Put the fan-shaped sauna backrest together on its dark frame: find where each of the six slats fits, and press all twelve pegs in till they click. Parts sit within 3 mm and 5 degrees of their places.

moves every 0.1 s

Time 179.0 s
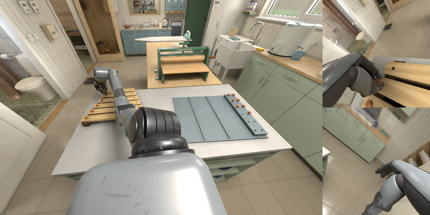C544 R635561227501600500599499511096t517487622i529606623m506607625r482607621e581543145 L390626421500600500581500442008t517465624i525441624m506439624r486457556e460593333 E583545

L500505500
Lt501485495m500508496
Lt501483494i499507498m500509496
Lt501481493i499508497m500510495
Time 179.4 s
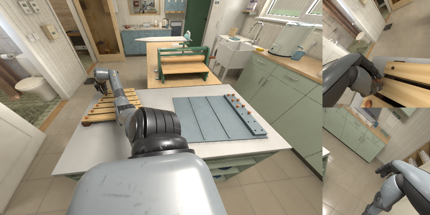C544 R635561227501600500599499511096t517487622i529606623m506607625r482607621e581543145 L390626421500600500581500442008t517465624i525441625m506439624r486457556e460593333 E583545

hold
L500500500t502482493
hold
L499501501
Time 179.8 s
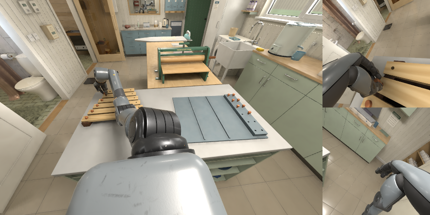C544 R635561227501600500599499511096t517487622i529606623m506607625r482607621e581543145 L390626421500600500581500442008t517464623i525442624m506439624r486457556e460593333 E583545

hold
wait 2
Lt501487496i500506498m500507497
Lt500496499i500502499m500502499
Lt500501500i500499500m500499500
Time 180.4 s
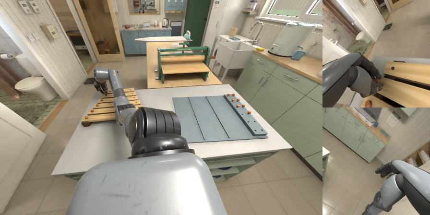C544 R635561227501600500599499511096t517487622i529606623m506607625r482607621e581543145 L390626421500600500581500442008t516465623i525441624m506439624r486457556e460593333 E583545

Lt500501500i500499500m500499500
Lt500502500i500498500m500498500
Lt500502500i500497500m500498500
Lt500503500i500496500m500496500
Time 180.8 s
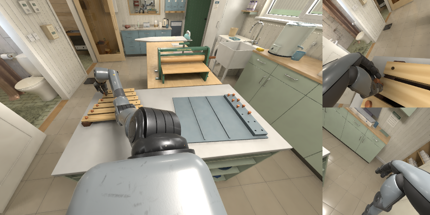C544 R635561227501600500599499511096t517487622i529606623m506607625r482607621e581543145 L390626421500600500581500442013t516468624i525439624m506436624r486457556e460593333 E583545

hold
Lt500503500m500499500r500501502
Li500499500m500501500r500502506
L500497500i500499500r500503507
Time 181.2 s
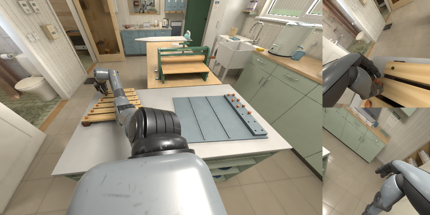C544 R635561227501600500599499511096t517487622i529606623m506607625r482607621e581543145 L390626421500600500581500442019t516471624i525436624m506434624r487458559e460593333 E583545

L500488500r500502506
L500481500t500496500i500503500m500502500r500500505
L501485501t500495500i500504500m500504500
L501492502t500495500i500504500m500504500
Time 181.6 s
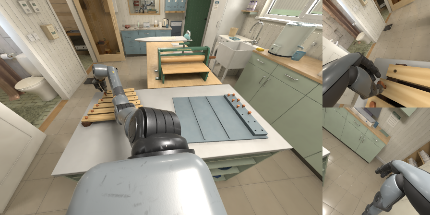C544 R635561227501600500599499511096t517487622i529606623m506607625r482607621e581543145 L391621421500600500581500442015t516468624i525438625m506436624r487460566e459592334 E583545

L501496501t500495500i500505500m500504500r500500501
Lt500495500i500505500m500504500
L500500500t500495500i500505500m500504500
L500501500t500495500i500505500m500505500
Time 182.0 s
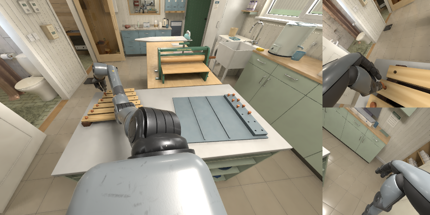C544 R635561227501600500599499511096t517487622i529606623m506607625r482607621e581543145 L391620422500600500581500442004t516463624i524443625m506442624r487460567e459591334 E583545

L500502500t500495500i500505500m500505500
L500503500i500504500m500505500
L500507500t500499500i500501500m500501500
L500510500t501493498i500504499m500502499r500500499
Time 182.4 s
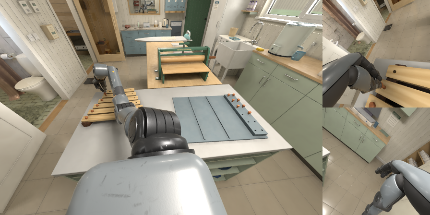C544 R635561227501600500599499511096t517487622i529606623m506607625r482607621e581543145 L391621422500600500581500442000t516459624i524447625m506447624r487460567e459592334 E583545

L500511500t502486495i499508497m500505497r500500497
L500512500t503480492i499511496m500508496
L500515499r500500497
L500515500t503481492i499511496r500500497
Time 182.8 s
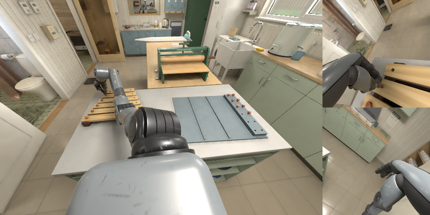C544 R635561227501600500599499511096t517487622i529606623m506607625r482607621e581543146 L391624422499600501581501442000t516456623i524448625m506449623r487460564e459593334 E583545

L500519500r500500497
L499522500t503482493r500500497
L498521500t503483493i499510496m500505498r500500497
L498518501i499509496
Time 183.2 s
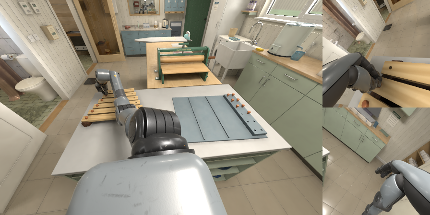C544 R635561227501600501599499511096t517487622i529606623m506607625r482607621e580543146 L391628422499600500581501442000t516457623i524449625m506450622r487460560e459593334 E583545

Lt504480492i499510496r500499498
Lm500504499r500499498
hold
Lr500499499
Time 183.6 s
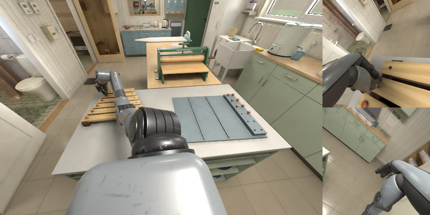C544 R635561227501600501599499511096t517487622i529606623m506607625r482607621e580543146 L390628423499600501581501442000t516458624i524450625m506451622r487459557e459593335 E583545

L499510500
L500495501r500499499
L506482503499501498500t503480492i499509496
L523477509500506499500t502490495i500502498m500499499r500500502
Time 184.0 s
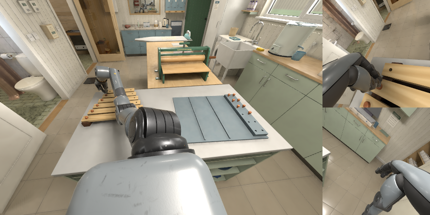C544 R635560227501600500599499511096t517487622i529606623m506607625r482607621e581543145 L394624423501600500580499441000t516456623i524448625m506450623r486458556e461593333 E583545

L540482512501510500500t501506499i501491500m500490501r500501505
L549490514500512500500t501516500i501487500m500485501r500502509
L553496515500514500500i501487501m500487502r500502508
L553499516500514500500t500512501i501492500r500501505
